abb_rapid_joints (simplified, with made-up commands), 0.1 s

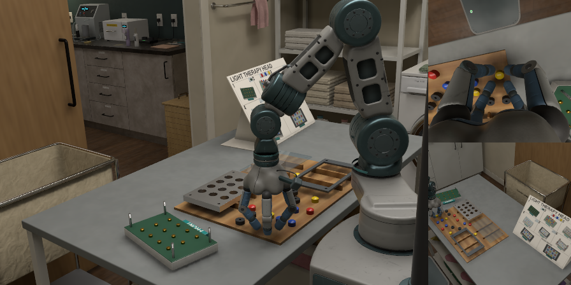R joints 54 -90 6 140 0 35 3, 363 10 35, 0 0 -100, 84 54 0, 32, tips 0 -26 157, 26 0 157, 0 26 157, -26 0 158. Torso joints 583. Base. Camera -276 959 634, 61 -73 -32, -78 -63 -5
MoveAbsJ [54.4,-89.7,5.7,139.8,0.1,34.8,2.8], v10, fine, tool0;
g_MoveTo 32.3;
Set_thumb [0.0,-25.7,157.3];
Set_index [25.7,0.0,157.4];
Set_middle [0.0,25.6,157.3];
Set_ring [-26.1,0.0,157.6];
Set_torso [582.9];
Set_base [0.0,0.0,0.0];

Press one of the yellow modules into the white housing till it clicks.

MoveAbsJ [54.8,-90.0,7.3,140.3,0.0,32.4,2.8], v80, fine, tool0;
g_MoveTo 32.0;
Set_thumb [0.0,-25.6,157.3];
Set_index [25.8,0.0,157.3];
Set_middle [0.0,25.0,157.3];
Set_ring [-25.7,0.0,157.7];
